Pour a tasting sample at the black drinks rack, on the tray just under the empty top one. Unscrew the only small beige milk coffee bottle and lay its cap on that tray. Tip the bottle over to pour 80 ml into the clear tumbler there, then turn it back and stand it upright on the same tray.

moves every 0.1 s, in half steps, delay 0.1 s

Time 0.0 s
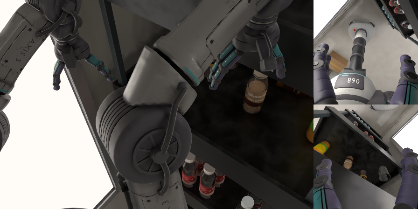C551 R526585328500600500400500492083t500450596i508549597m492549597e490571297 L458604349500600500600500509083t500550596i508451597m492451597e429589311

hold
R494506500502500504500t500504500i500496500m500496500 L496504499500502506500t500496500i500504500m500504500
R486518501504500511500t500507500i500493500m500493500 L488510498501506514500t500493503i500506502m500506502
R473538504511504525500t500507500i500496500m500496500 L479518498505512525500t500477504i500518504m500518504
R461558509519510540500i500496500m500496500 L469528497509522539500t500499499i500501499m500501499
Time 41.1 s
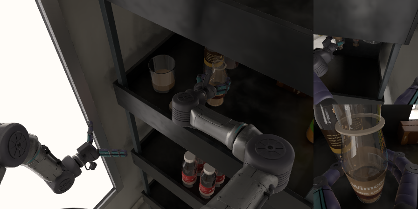C551 R529659394555527579582500443043t500472596i508526597m492527597e541636319 L456679367571500571429500571083t500573578i508427580m492428580e416624328

hold
hold
R500498500
hold
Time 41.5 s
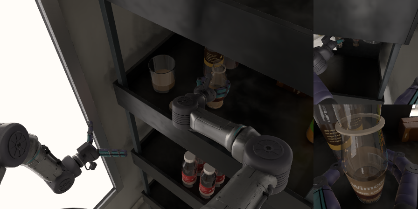C551 R529660394555527579582500443043t500472596i508526597m492527597e541636319 L456679367571500571429500571083t500573578i508427580m492428580e416624328

hold
R498504499
R500508497
hold
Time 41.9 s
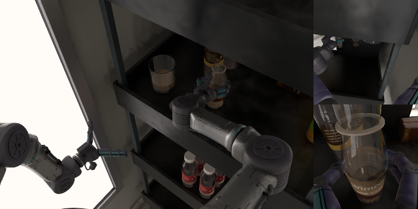C551 R529661394555527579582500443043t500472596i508526597m492527597e541636319 L456679367571500571429500571083t500573578i508427580m492428580e416624328

hold
R500500500
hold
R500500500500502500500
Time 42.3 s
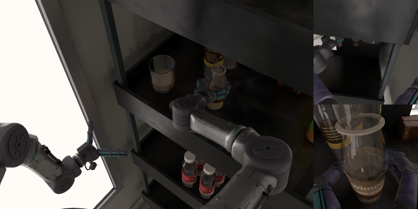C551 R529661394555527579582500443043t500472596i508526597m492527597e541636319 L456679367571500571429500571083t500573578i508427580m492428580e416624328

Rt500532488i500471491m500471491
Rt500512498i500490499m500490499
Rt500499500i500500501m500500501
Ri500501500m500501500
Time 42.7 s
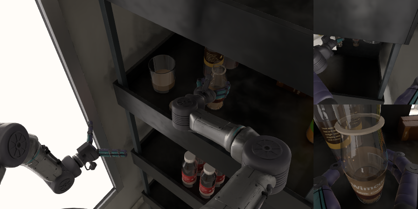C551 R530661394556527578582500442046t500470595i508527597m492528597e541637319 L456679367571500571429500571083t500573578i508427580m492428580e416624328

hold
Rt500501500i500501499m500500499
Rt500498500i500502500m500502500
Rt500494500i500507500m500507500
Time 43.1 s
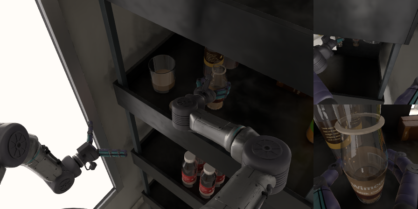C551 R530661394556527578582500442049t500469596i508529597m492529597e541637320 L456679367571500571429500571083t500573578i508427580m492428580e416624328

Rt500491500i500508500m500509500
Rt500495500i500506500m500506500
hold
hold
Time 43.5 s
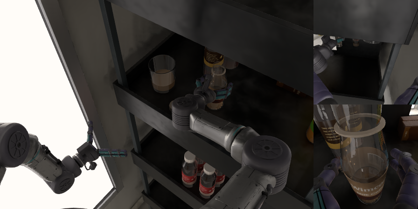C551 R530661394556527578582500442063t500462596i508537597m492537597e541637320 L456679367571500571429500571083t500573578i508427580m492428580e416624328

R498498496
R492496488t500497500i500503500m500503500
R484490476t500494501i500506500m500506500
R468484454
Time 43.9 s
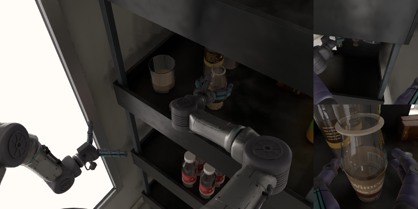C551 R528661393556527578582500442066t500461596i508538597m492538597e541636319 L456679367571500571429500571083t500573578i508427580m492428580e416624328

R449478439500498500500t500497500
R429480448500492500500e492506506
R412484468500486500500
R404488484500482500500
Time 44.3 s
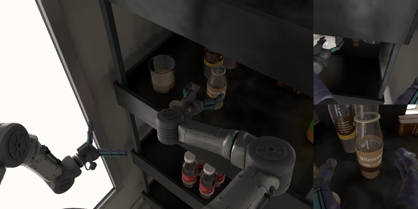C551 R515657382552527581584500446074t500457596i508542597m492543597e539637321 L456679367571500571429500571083t500573578i508427580m492428580e416624328

R399492496500478500500
R399494501500478500500
R401494500500478500500
R403494500500478500500e444506529
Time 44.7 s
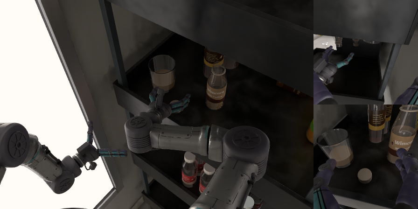C551 R493655381539527588592500460074t500457596i508542597m492543597e528637329 L456679367571500571429500571083t500573578i508427580m492428580e416624328

R411494500500480500500e447510523
R435496500500484500500
R460498500500490500500
R482498500
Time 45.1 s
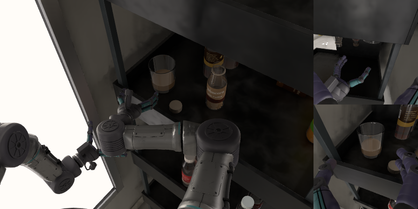C551 R475654381526527593596500473074t500457596i508542597m492543597e519638332 L456679367571500571429500571083t500573578i508427580m492428580e416624328

hold
hold
hold
hold
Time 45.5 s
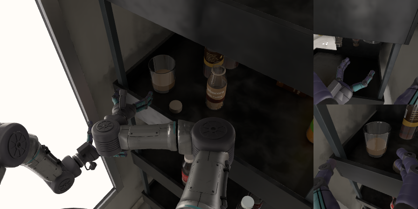C551 R474654381526527593596500474074t500457596i508542597m492543597e518638333 L456679367571500571429500571083t500573578i508427580m492428580e416624328

hold
hold
hold
hold
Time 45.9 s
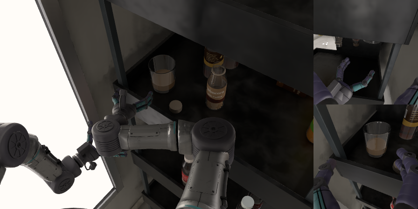C551 R474654381526527593596500474074t500457596i508542597m492543597e518638333 L456679367571500571429500571083t500573578i508427580m492428580e416624328

hold
hold
hold
hold
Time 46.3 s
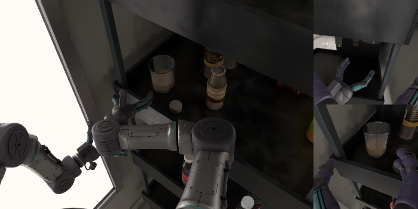C551 R474654381526527593596500473074t500457596i508542597m492543597e518638333 L456679367571500571429500571083t500573578i508427580m492428580e416624328

hold
hold
hold
hold
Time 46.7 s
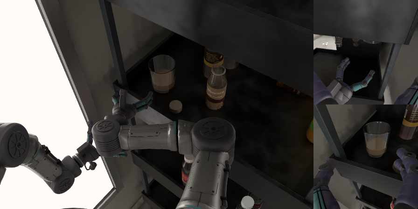C551 R474654381526527593596500473074t500457596i508542597m492543597e518638333 L456679367571500571429500571083t500573578i508427580m492428580e416624328

done
